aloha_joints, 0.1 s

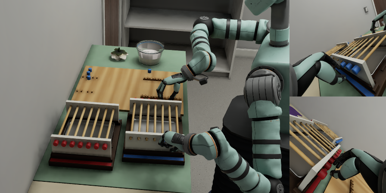R joints 100 14 -77 107 64 -94 125, 402 199 90, 13 26 -96, 87 43 24, 14, tips 13 26 105, 20 53 105, 6 53 105. L joints -12 28 66 132 119 -104 29, 294 455 90, 34 -34 -88, -94 -7 -34, 11, tips 13 -23 105, 13 -57 106, 5 -36 62. Torso joints 195. Base. Camera 4 1363 890, 32 -78 -54, -91 -41 4
[-0.211, 0.497, 1.152, 2.307, 2.077, -1.807, 0.507, 0.14, 0.013, -0.023, 0.105, 0.013, -0.057, 0.106, 0.005, -0.036, 0.062, 1.744, 0.246, -1.342, 1.875, 1.109, -1.633, 2.177, 0.18, 0.013, 0.026, 0.105, 0.020, 0.053, 0.105, 0.006, 0.053, 0.105, 0.195, 0.000, 0.000, 0.000]

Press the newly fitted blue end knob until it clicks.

[-0.211, 0.498, 1.147, 2.317, 2.068, -1.806, 0.512, 0.14, 0.013, -0.023, 0.105, 0.012, -0.056, 0.106, 0.005, -0.037, 0.062, 1.744, 0.247, -1.342, 1.875, 1.109, -1.633, 2.177, 0.18, 0.013, 0.026, 0.105, 0.020, 0.053, 0.105, 0.006, 0.053, 0.105, 0.195, 0.000, 0.000, 0.000]
